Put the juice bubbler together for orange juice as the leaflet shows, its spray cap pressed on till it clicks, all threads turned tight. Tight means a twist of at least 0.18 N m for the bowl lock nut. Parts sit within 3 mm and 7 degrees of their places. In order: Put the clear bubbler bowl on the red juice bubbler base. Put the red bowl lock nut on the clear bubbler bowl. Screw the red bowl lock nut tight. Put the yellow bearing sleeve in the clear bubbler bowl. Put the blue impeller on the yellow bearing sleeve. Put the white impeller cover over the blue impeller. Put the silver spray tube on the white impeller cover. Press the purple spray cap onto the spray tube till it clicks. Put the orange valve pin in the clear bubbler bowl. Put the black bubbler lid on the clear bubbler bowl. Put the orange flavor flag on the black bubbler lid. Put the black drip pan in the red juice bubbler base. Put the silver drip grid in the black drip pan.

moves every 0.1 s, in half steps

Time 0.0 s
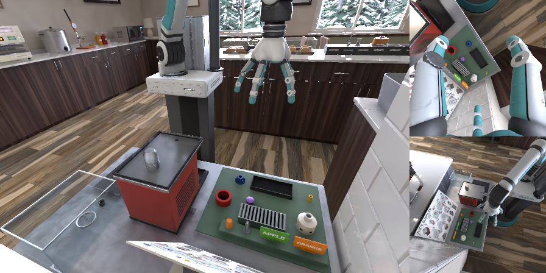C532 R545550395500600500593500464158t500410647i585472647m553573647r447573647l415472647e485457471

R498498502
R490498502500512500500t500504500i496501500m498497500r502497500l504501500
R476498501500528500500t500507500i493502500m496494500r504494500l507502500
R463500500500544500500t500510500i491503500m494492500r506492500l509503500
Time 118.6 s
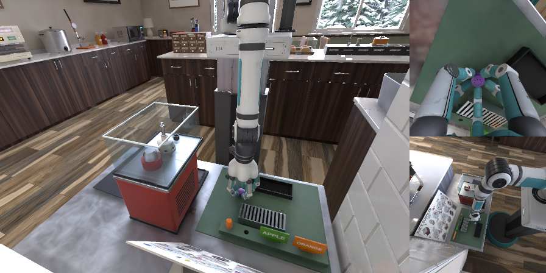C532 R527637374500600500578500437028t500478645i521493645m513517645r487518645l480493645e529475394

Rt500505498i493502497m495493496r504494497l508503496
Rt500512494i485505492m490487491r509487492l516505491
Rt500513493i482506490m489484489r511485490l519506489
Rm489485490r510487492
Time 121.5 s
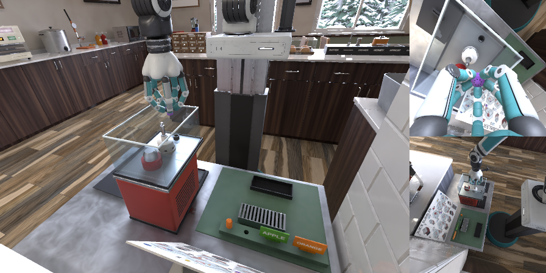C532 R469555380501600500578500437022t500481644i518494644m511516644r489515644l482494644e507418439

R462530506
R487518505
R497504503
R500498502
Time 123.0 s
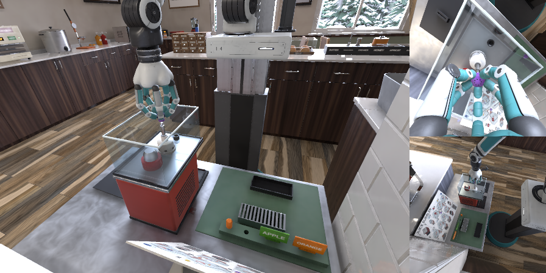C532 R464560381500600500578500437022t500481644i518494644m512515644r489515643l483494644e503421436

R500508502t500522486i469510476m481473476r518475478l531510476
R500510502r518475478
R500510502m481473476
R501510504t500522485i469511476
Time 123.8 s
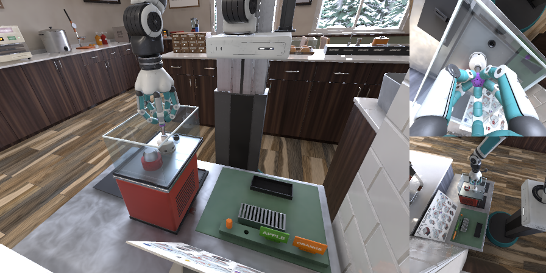C532 R464564381500600500577500437021t500482644i518494644m511515644r489515643l483494644e502423434

R500514502
R500518502
R501522504
R501526504
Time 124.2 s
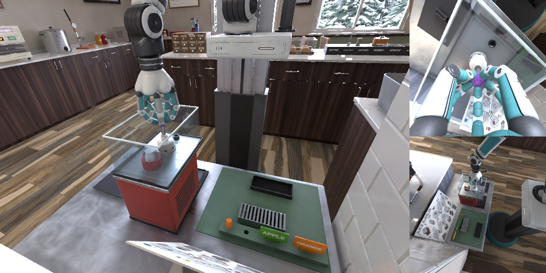C532 R464565381499600500577500437021t500482643i518495643m511515644r489515643l483495644e501424434

R503530503
R503534503
R498500500
R498500502i470509478m481474476r518475478l531510476
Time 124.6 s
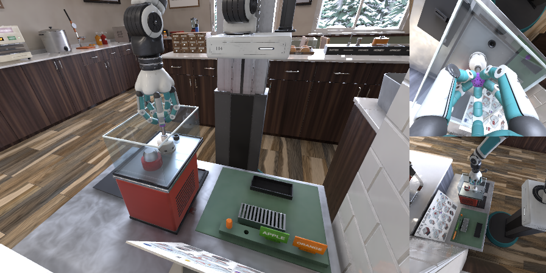C532 R463564381500600500578500437021t500482643i518495643m511515644r489515643l483495644e502424434

hold
hold
hold
hold
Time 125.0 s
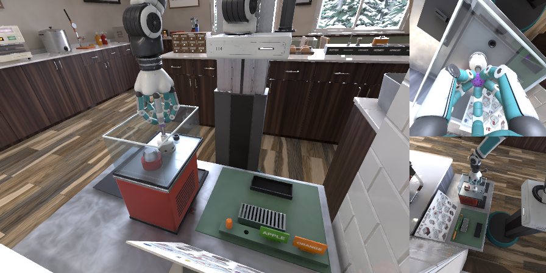C532 R463564381500600500578500437021t500482643i518494643m511515644r489515643l483495644e502424434

R503500503t500515492i479507487m486481486r512482487l522507486
R503498503t500504498i494502497m496495497r503495497l506502497
R503496503t500499500i500500501m500500501r500501500l500501500
Ri500500499m500500499l500500499
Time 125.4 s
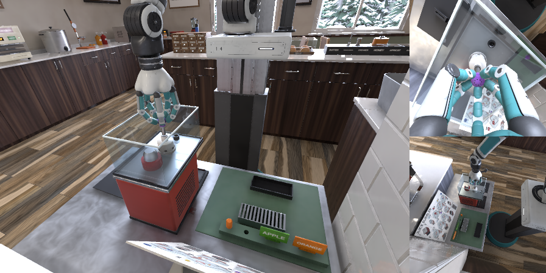C532 R464564381500600500577500437025t500480644i520494644m512517645r488517644l481494645e502423434

Rt500500499i500500499m500500499r500500499l500500499
R500498502t500500499i500500499m500500499r500500499l500500499
Rt500497500i503499500m502502500r498502500l497499500
Rt500496500r498502500
Rt500497500
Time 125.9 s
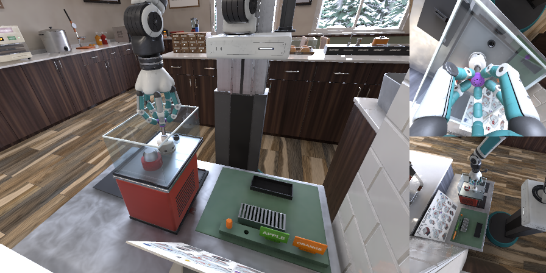C532 R464564381500600500578500437030t500477644i522493644m514518645r487518644l479493644e502423434

Rt500497501i503499501m502503501r498503501l496499501
Rt500496502i504499502m503504501r497504502l495498502
R498496502t500496502i504498502m503504501r497504502l495498502
R500478502t500497502i504499502r498503502
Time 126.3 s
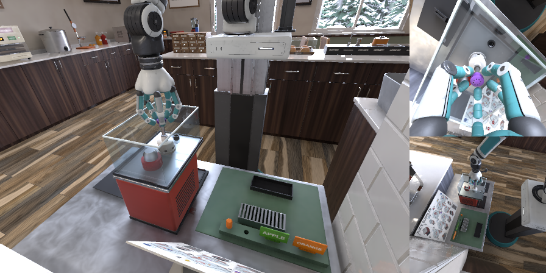C532 R464564381500600500578500437039t500473645i526492646m516522646r484522645l474492646e502423435

R500460502t500498501m501502501l498499501
R500452502
R500456502t500499500
R500474502l499500500
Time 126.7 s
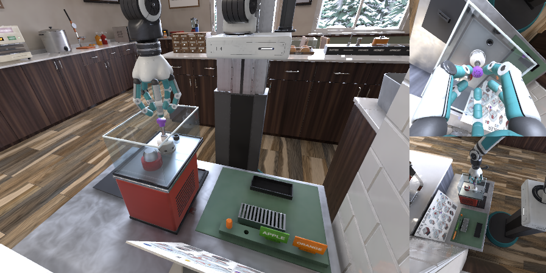C532 R464555381500600500577500437043t500471646i528491647m517524646r483524647l472491647e505419439

R498490502
R498498502
hold
Ri501499500m500501500r499501500l499500500
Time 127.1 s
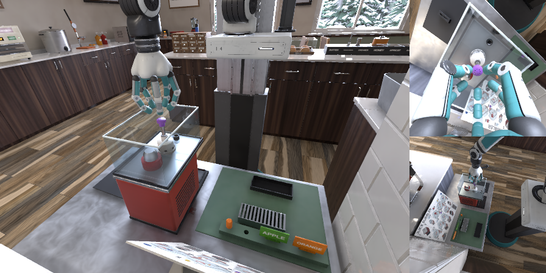C532 R464554381500600500578500437043t500470646i528491647m517524646r483524647l472491647e505419439

Rt500491503i513495504m505507503r494508503l488496503
Rt500472506i542486504m517523506r483523506l462488505
Rt500453503i565479494m527537503r475535503l437479495
Rt500455498i566479481m529540497r473538498l439480486
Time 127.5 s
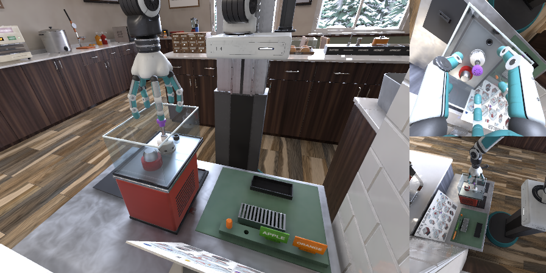C532 R464554381500600500578500437114t500433652i579474649m538552652r463551652l424475650e505419439

Rt500470495i544486480m520528494r479528494l459487484
Rt500483495i521493486l481494489
Ri510497492l488496491
Rt500497499l490497492
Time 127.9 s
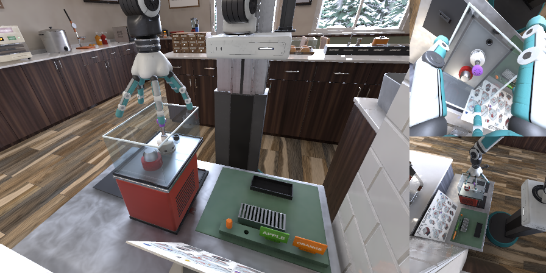C532 R464554381500600500578500437158t500409646i612464631m552572647r447572647l393465634e505419439

R500498502t500503500m500500499r500500499
R509492496t500511500m498497500r503497500
R521482485t500513500m496494500r505494500
R543482466t500511500m495492500r506493500
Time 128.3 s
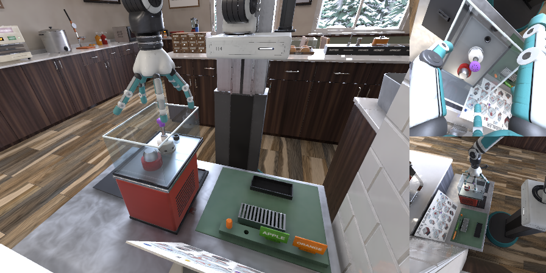C532 R467552378500600500577500437148t500421647i612464630m549568647r451567647l387464629e507418439

R566490446500502500500t500507500m494492500r506492500
R583498430502508500500t500505500m494492500r506492500
R590500424503514497500t500504500m494492500r506491500
R593500424503522497500t500505500m493491500r506491500
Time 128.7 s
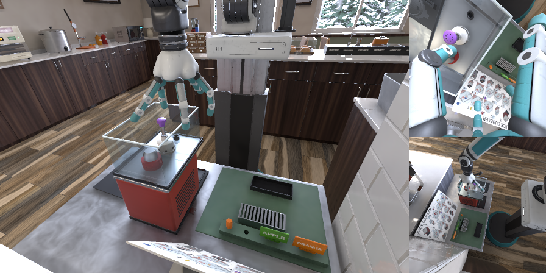C532 R485551363501600502572501431126t500428647i612464630m542557647r459557647l387464629e513420433

R592502424505532497500t500506500m493491500r506491500
R586520427507538494500t500506500m493491500r507491500
R579544433509540494500t500507500m494491500r507491500
R567570444509536496500t500507500m494491500r507491500
